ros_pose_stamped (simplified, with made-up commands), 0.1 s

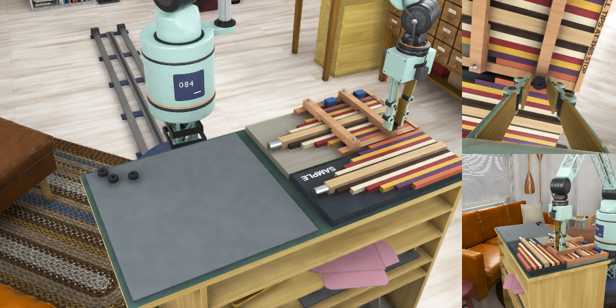R 757 481 94, 0 -1 -100, -17 98 -1, 35. Camera 1735 -456 927, -74 29 -61, 37 93 0
pose: {position: {x: 0.7568, y: 0.4814, z: 0.0944}, orientation: {x: -0.087, y: 0.996, z: -0.004, w: 0.000}}
gripper: {position: 0.0351}

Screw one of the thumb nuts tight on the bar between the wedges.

pose: {position: {x: 0.7568, y: 0.4815, z: 0.0944}, orientation: {x: -0.182, y: 0.983, z: -0.004, w: 0.001}}
gripper: {position: 0.0201}
